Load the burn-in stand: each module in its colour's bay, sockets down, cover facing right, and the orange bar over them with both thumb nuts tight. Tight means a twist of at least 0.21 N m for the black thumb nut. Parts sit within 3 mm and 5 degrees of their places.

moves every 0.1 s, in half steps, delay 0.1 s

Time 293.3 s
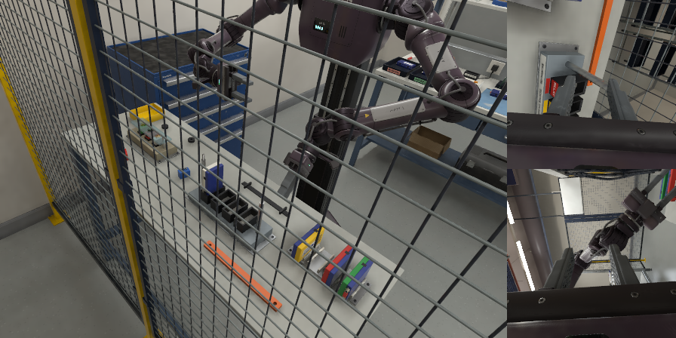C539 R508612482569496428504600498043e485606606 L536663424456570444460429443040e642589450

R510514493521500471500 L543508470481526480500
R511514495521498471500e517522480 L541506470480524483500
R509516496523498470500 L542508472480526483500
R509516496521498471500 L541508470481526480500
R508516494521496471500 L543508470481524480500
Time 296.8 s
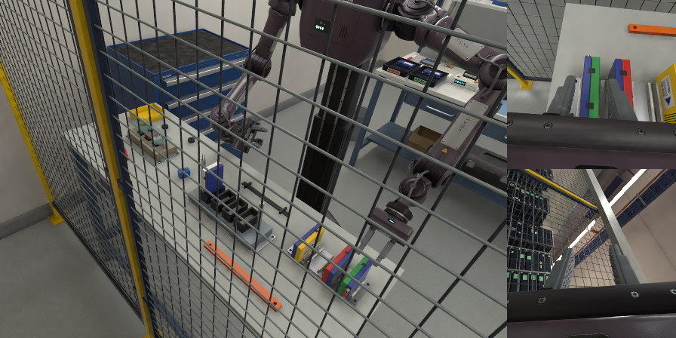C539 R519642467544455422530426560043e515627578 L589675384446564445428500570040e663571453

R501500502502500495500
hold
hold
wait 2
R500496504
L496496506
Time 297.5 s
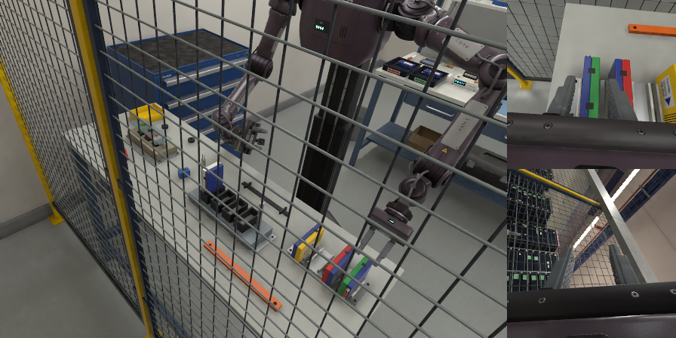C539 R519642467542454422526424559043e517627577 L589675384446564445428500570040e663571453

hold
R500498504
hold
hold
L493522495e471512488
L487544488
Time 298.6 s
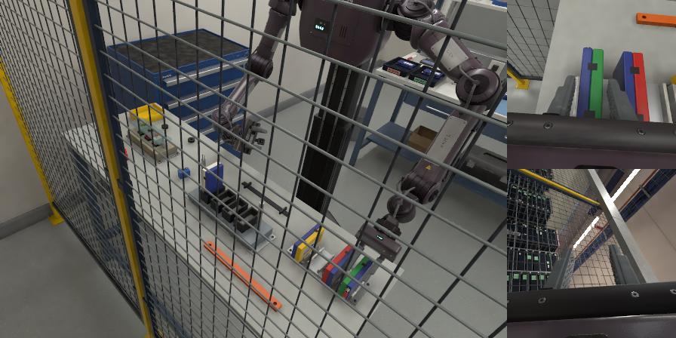C539 R519642467542454422526424559043e517628578 L585689380447564444428500569040e651581450

L500512504
L501504502
hold
hold
L499498503500500500476
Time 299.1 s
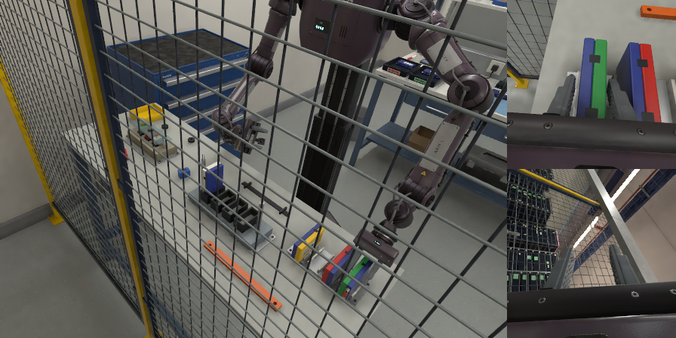C539 R519642467542454422526424559043e517628578 L585693380447564444428500569040e649584450

hold
hold
hold
hold
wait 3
L499470503
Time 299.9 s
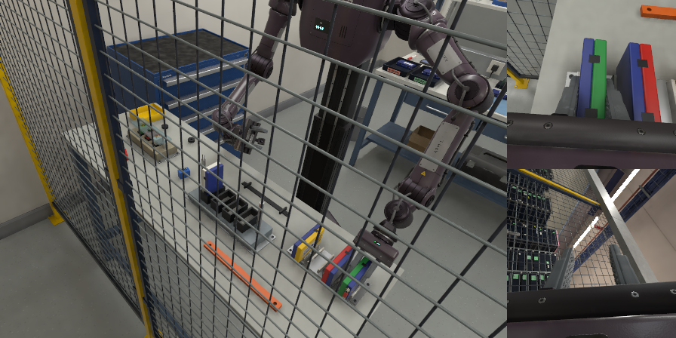C539 R519642467542454422526424559043e517628578 L585693380447564444428500569028e649584450

L499444503
L500422500
L500416504
L499422503
L499438503
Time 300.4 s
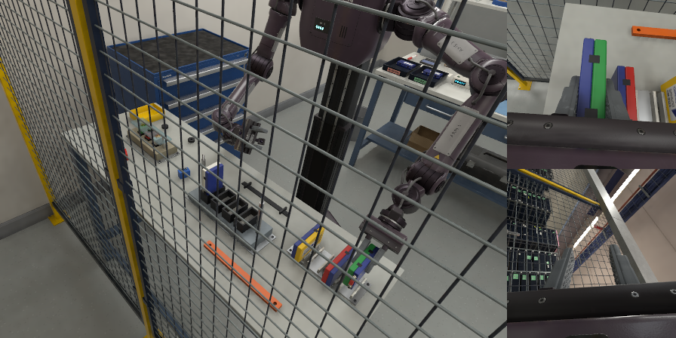C539 R519642467542454422526424559043e517628578 L585676380447564444427500569028e658574450

R499498503 L499466503
L498488501
hold
L499496503
L497494508
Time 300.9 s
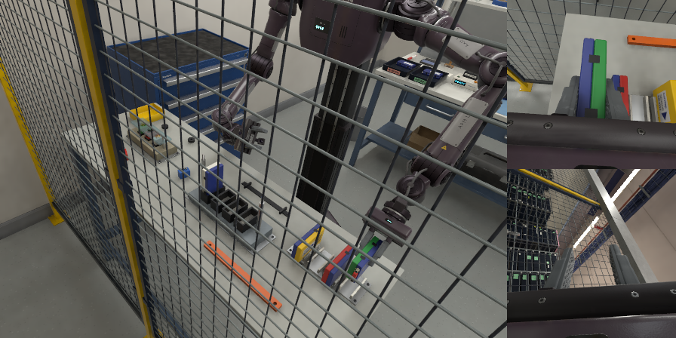C539 R519642467542454422526424559043e517628578 L585671379447564445428500569028e662570452

L482482522503502510500
L464470540506506521500
L453464553508508530500
L450460556508508534500e503498501
L447458560508508534500
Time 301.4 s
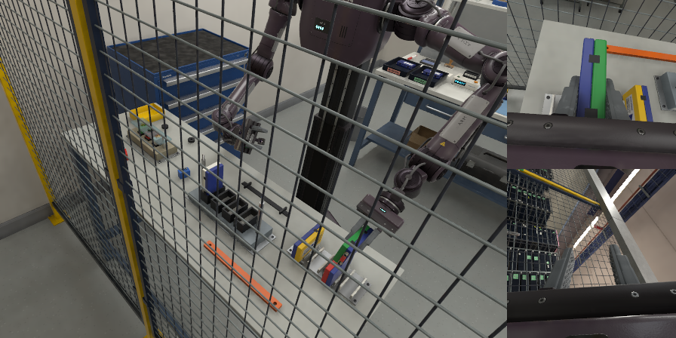C539 R519642467542454422526424559043e517628578 L577665388434557450432484571028e664569453

L446458558510508533500
L447460560510508533500
L447458560510508533500
L447456560510508533500
L449456559508508534500
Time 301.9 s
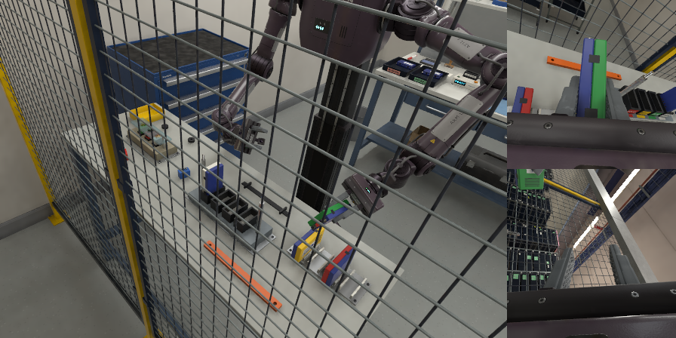C539 R519642467542454422526424559043e517628578 L562654404416537460447458573028e665570454

L449458559508508534500
L449458559510508533500
L449456559510508533500
L452456560508506534500e469526491
L452456560508506534500e465532493
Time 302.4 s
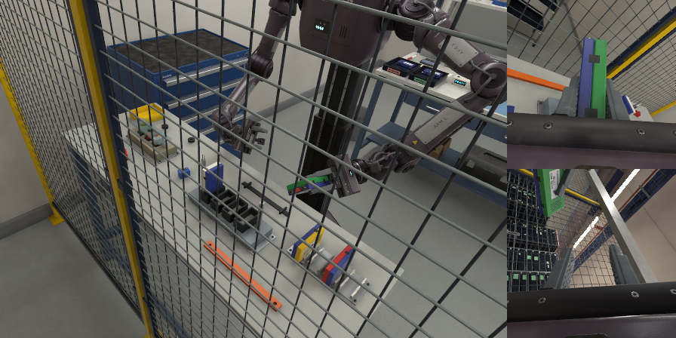C539 R519642467542454422526424559043e517628578 L548642419406511469469437572028e661576453

L451456558510508533500e465538497
L453458557510508533500e462540499
L453456557508508534500
L454456559508508534500
L454460556510508533500
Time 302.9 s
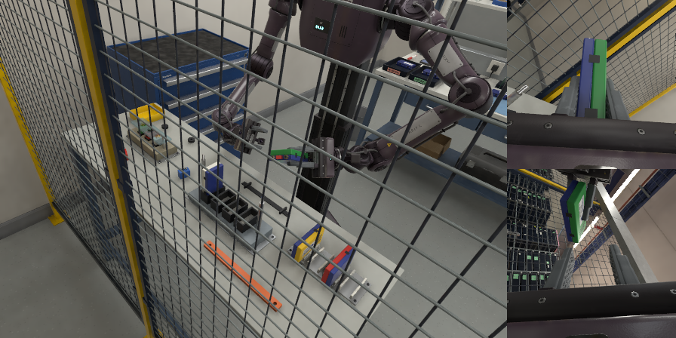C539 R519642467542454422526424559043e517628578 L534631434405482475496426567028e651586452

L458466555510508533500
L463476547509506531500
L476498532507506528500
L490518516505506524500e461560538
L499516507e481540530
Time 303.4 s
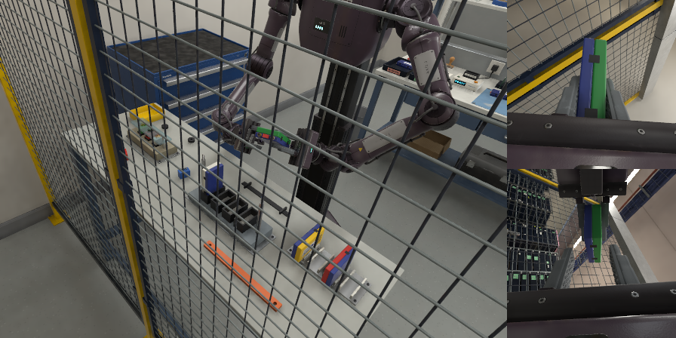C539 R519642468542454422526424559043e517628578 L525626445412457479523423560028e638601457

L502504504502500504500
hold
L502498504
hold
hold
R514482475
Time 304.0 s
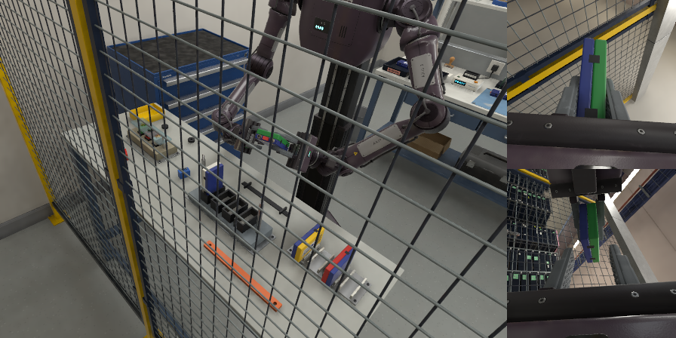C539 R519642467542454422526424559043e517628578 L525628446413455479526423559028e636606461

R529466447
R536462437
R533464441
R524472459
R513484480
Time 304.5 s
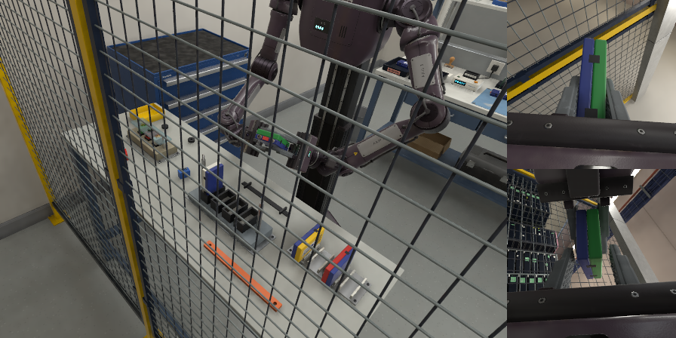C539 R525636456542454422526424559043e522628570 L525628446413455479526423559028e636606461

R504492496502500499500
hold
hold
hold
R499498503500500500472
